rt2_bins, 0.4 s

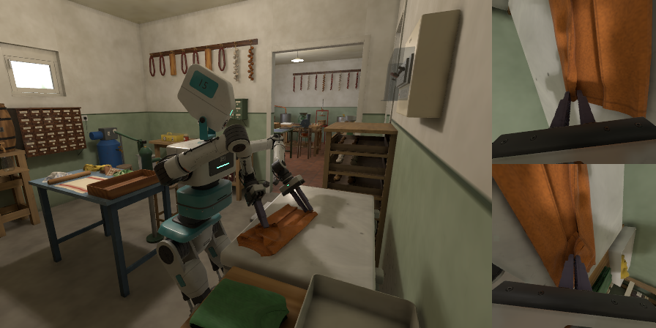R 387 -49 885, 56 -44 -70, 55 -44 71, 4. L 504 211 878, 66 -12 -74, -73 12 -67, 17. Base. Camera 764 -909 1388, -46 85 -24, 88 48 -1

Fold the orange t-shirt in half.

0 129 127 130 128 128 128 208 132 128 131 128 129 128 195 128 128 128
